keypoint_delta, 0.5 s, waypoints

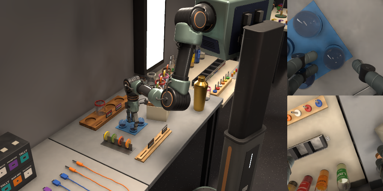R 358 726 1910, 0 100 0, -79 0 -61, 126, tips 0 -75 146, 12 74 147, -12 74 147. L -52 918 1363, 0 100 0, 33 0 -95, 54, tips 0 36 145, 12 -35 147, -12 -35 147. Base. Camera 970, 0 48 88, 100 0 0

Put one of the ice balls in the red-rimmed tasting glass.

R500500500500500500500500500 L500522500501500496498501505t500500500i500500500m500500500 B500500500
